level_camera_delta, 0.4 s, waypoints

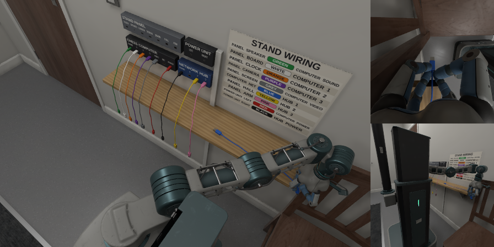R 454 937 393, -9 99 7, -99 -9 -12, 10, tips 0 -14 158, 21 0 125, 0 15 159, -15 0 159. Base. Camera 1693, 0 80 61, 100 0 0

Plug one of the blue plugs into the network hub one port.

R500500500500500500490t500500500i500500500m500492498r508500498 B500500500
